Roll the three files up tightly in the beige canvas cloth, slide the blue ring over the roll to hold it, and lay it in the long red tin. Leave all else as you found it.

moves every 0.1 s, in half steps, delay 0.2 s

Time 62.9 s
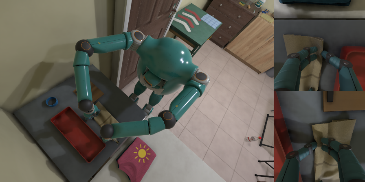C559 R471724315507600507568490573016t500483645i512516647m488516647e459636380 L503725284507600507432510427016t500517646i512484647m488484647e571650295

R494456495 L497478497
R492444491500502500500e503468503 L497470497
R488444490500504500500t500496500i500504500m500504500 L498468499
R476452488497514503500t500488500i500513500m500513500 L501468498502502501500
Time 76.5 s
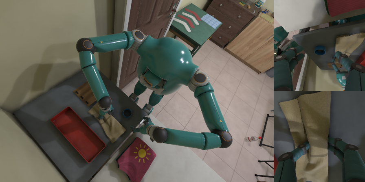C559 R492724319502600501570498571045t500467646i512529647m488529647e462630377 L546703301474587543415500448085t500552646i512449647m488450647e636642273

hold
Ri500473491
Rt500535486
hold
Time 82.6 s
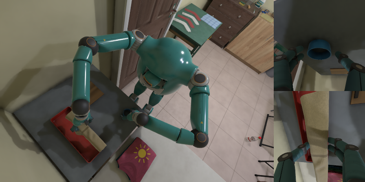C559 R462694292489599488568516572044t500468645i512528647m488529647e467623372 L530723325474587543415501448084t500551646i512450647m488450647e613655274

Lt500496500i500511500m500512500
Lt500495500i500505500m500505500
Lt500501500i500499500m500505500
Lt500497499i500502499m500501499
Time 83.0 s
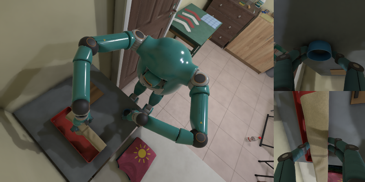C559 R462694292489599488568516572044t500468645i512528647m488529647e467623372 L530724325474587543415501448060t500540646i512464647m488463647e613655274

Lt500494499i500505499m500504499
Lt500490499i500508499m500506499
Lm500507499
Lt500490499i500508499m500508499
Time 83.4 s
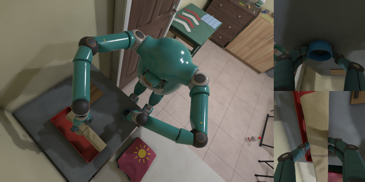C559 R462694292489599488568516572044t500468645i512528647m488529647e467623372 L530724325474587543415500448058t500540646i512465646m488465647e613655274

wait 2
L507476498
L514452493499500502500
L517442489496504505500
L517446483492510509500
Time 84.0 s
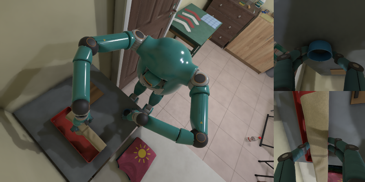C559 R462694292489599488568516572044t500468645i512528647m488529647e467623372 L531721325474587543415500448057t500539646i512465646m488466647e615652274

L513458475489518517500e532468496
L511472468486522520500
L508478465482524521500
L508478465482524521500
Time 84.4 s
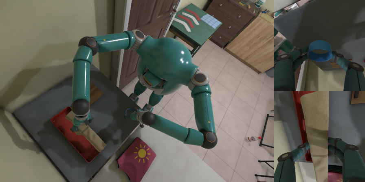C559 R462694292489599488568516572044t500468645i512528647m488529647e467623372 L534711321471587540411491454057t500539646i512465646m488466647e621647273

L508478465484524523500
L510478464484524523500
L510480464484524523500
L508478465484524523500
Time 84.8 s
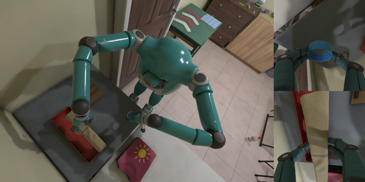C559 R462694292489599488568516572044t500468645i512528647m488529647e467623372 L536705312462586533408468476057t500539646i512465646m488466647e631643273

L508478465481524523500
R500498500497500500500 L508478465481524523500
R503496500491498505500 L508480465484524523500
R504492498483496511500 L508480462484524523500
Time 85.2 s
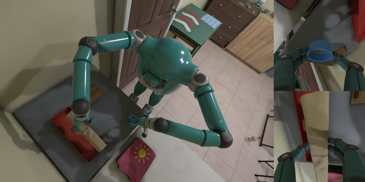C559 R462694292489599488568516572044t500468645i512528647m488529647e467623372 L538701305454584530412453496057t500539646i512465646m488466647e638643273

R506488500477494515500 L510480464482526521500
R508486499473492517500 L508478465481526523500
R508486499472492518500 L506478465482524524500
R507486498472492518500e492476528 L504480464484524523500
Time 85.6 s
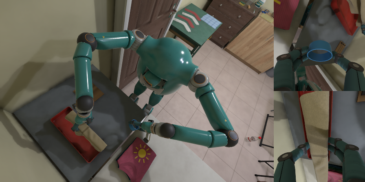C559 R463692291481595474563532571044t500468645i512528647m488529647e463619379 L540696296445578528424439522057t500539646i512465646m488466647e647643275

R507486498472492518500 L501482464484524523500
R507486498472492518500 L500484466484524523500
R508490499473492517500 L499484467481524523500
R508488496472492518500 L494482466481526523500
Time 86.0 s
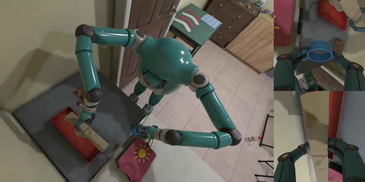C559 R464689290470583454553555565044t500468645i512528647m488529647e461615385 L540691288436572529442431543057t500539646i512465646m488466647e652645277

R507488498472492518500 L491484467484526523500
R505488497472492518500 L489486470484524523500
R505488497470492517500 L486486470482524524500
R507486495469492518500 L485488469482524524500
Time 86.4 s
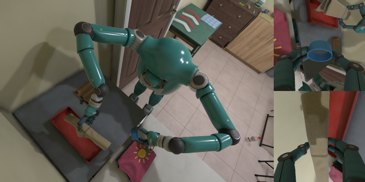C559 R466686289463567436540574554044t500468645i512528647m488529647e458618390 L539688281431564532463430561057t500539646i512465646m488466647e653649277

R507486495470492520500 L482490469481524523500e480522496
R505486494472492518500 L479490469481524523500
R505486494472490518500 L478488471481524523500
R505488497470492520500 L478490471484524523500
